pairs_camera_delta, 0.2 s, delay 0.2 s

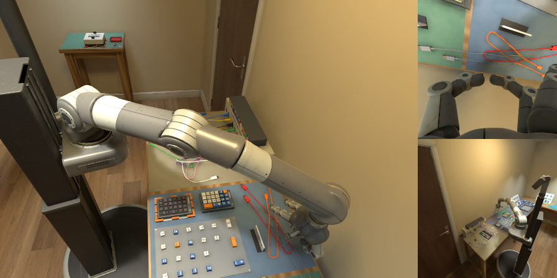R 307 334 829, 2 63 78, -39 -71 59, 9, tips 0 -18 157, 30 124 158, 0 15 160, -30 122 160. Base. Camera 1716, 7 -73 -68

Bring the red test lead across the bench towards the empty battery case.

position x=-1 y=+10 z=+10 grip=+1 thumb thumb_x=+0 thumb_y=+0 thumb_z=+0 index index_x=+0 index_y=+1 index_z=+0 middle middle_x=+0 middle_y=+0 middle_z=+0 ring ring_x=+0 ring_y=+4 ring_z=-4 | base forward=+0 left=+0 turn_left=+0.0
